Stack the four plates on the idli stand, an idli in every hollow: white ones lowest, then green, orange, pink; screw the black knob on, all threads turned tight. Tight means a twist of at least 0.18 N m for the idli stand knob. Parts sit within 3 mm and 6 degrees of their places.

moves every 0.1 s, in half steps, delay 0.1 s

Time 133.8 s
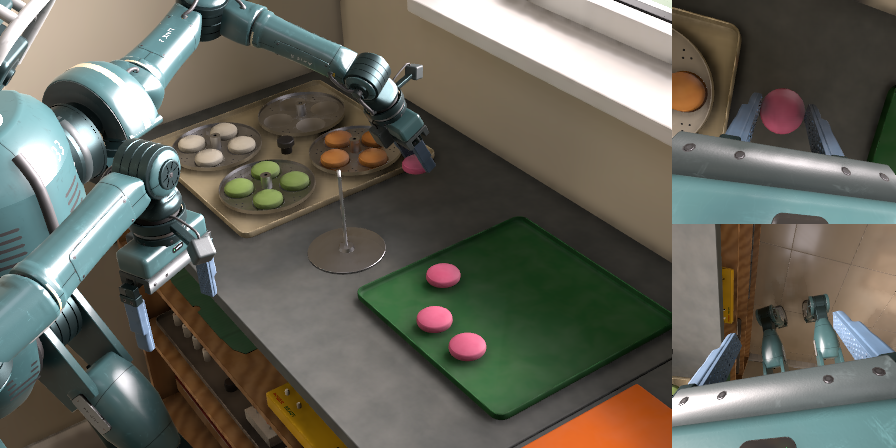C534 R430711518500600500445500417110e389671457 L510751673536591523555500416051e421673681

L453498597502496501500
L452498599500494500500
L455498597500494500500
L455498597500496500500e461498506
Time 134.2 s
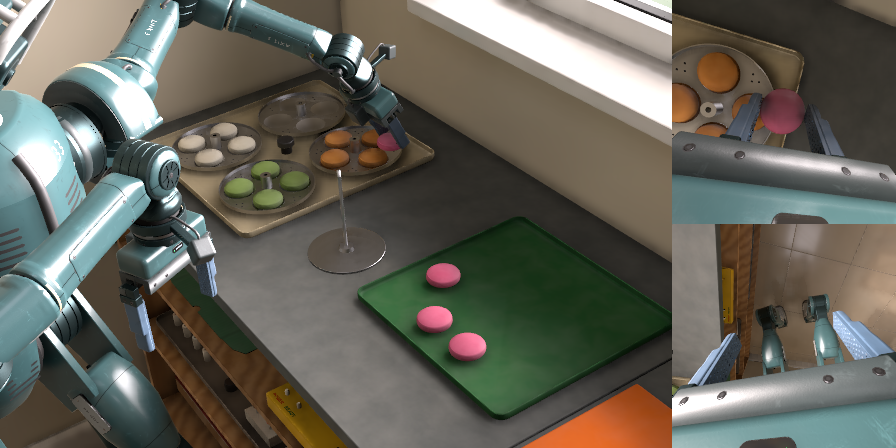C534 R430711518499600500445500417110e389671457 L501751692534591524558500418051e414669682

L453498597501496498500e461504506
L451500596501494498500e467508506
L451500596502494501500e474512505
L453498597502494501500e479520507
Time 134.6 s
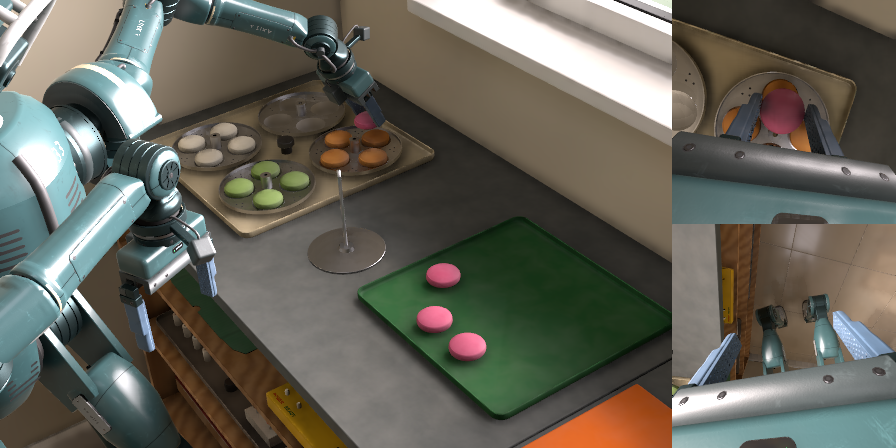C534 R430711518500600500445500417110e389671457 L489751716534591526561500421051e404670684

L453500595500494500500
L451502596500494500500
L450506598502494501500
L452510593
